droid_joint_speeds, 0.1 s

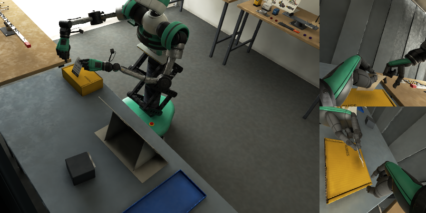R joints 65 47 -44 86 78 -73 -19, 601 -222 940, -1 1 -100, 71 70 0, 14, tips 15 26 125, 15 67 126, 7 43 75, -10 40 66, -21 39 60. L joints 32 16 -44 102 -20 -16 98, 566 -106 979, 39 -88 -28, -81 -18 -56, 0, tips 16 -39 124, 17 -49 125, 6 -45 63, -10 -43 56, -22 -42 51. Torso joints 230. Base. Camera 1292 1199 2059, -55 -46 -70, -72 68 12

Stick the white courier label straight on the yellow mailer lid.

[0.00, 0.00, 0.00, 0.00, 0.00, 0.00, 0.00, 0.85, 0.000, 0.000, 0.000, 0.000, 0.000, 0.000, 0.000, 0.000, 0.000, 0.000, 0.000, 0.000, 0.000, 0.000, 0.000, -0.08, -0.12, 0.12, -0.08, -0.07, 0.07, 0.02, 1.00, 0.000, 0.000, 0.000, -0.006, -0.016, 0.008, 0.000, 0.000, 0.000, 0.000, 0.000, 0.000, 0.000, 0.000, 0.000, 0.000, 0.000, 0.000, 0.00]
